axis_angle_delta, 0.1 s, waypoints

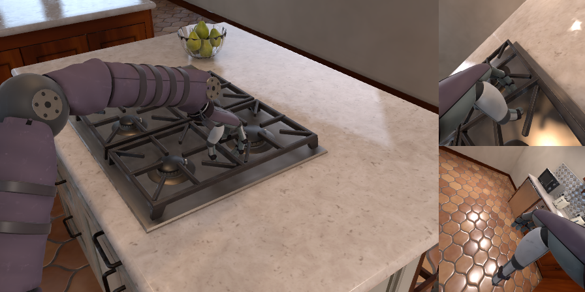R 564 22 227, 0 0 -100, 100 0 0, 114, tips 15 -24 137, 21 109 141, 4 109 141, -13 110 136, -28 111 118. L 231 828 27, -1 1 -100, -71 -71 0, 39, tips 15 -16 140, 23 -68 140, 7 -72 140, -9 -34 67, -22 -32 61. Camera 411 -19 635, -19 81 -55, 98 21 -2

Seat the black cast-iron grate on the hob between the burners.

right position: 0.0 -0.1 0.0; rotation: 0.59 -0.78 -0.21 0.1
left position: 0.0 0.0 0.0; rotation: -0.98 0.20 0.06 0.1; gripper: 3.7; thumb: 0.0 -0.1 0.0; index: -0.1 0.0 -0.1; middle: -0.1 0.4 0.0; ring: 0.0 0.2 0.3; little: 0.0 0.0 0.1
